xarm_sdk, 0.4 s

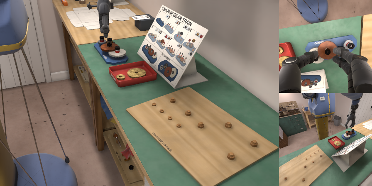R 541 197 1005, 0 1 -100, 10 100 1, 45, tips 0 -34 176, 15 33 178, -15 34 178. Base. Camera 317 -1288 1571, 23 81 -54, 96 -27 1
arm.set_servo_cartesian([541.0, 197.1, 1005.2, 179.4, 0.0, 174.4])
arm.set_gripper_position(251)
arm.move_thumb(0.0, -34.2, 176.3)
arm.move_index(15.2, 32.7, 177.6)
arm.move_middle(-15.2, 33.9, 178.2)
base.move(0.0, 0.0, 0.0)

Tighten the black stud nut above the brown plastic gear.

arm.set_servo_cartesian([473.6, 171.8, 1046.2, 179.6, -0.3, 174.6])
arm.set_gripper_position(274)
arm.move_thumb(0.0, -35.9, 176.2)
arm.move_index(15.2, 35.5, 178.5)
arm.move_middle(-15.2, 36.0, 178.1)
base.move(-0.2, 0.1, 0.0)
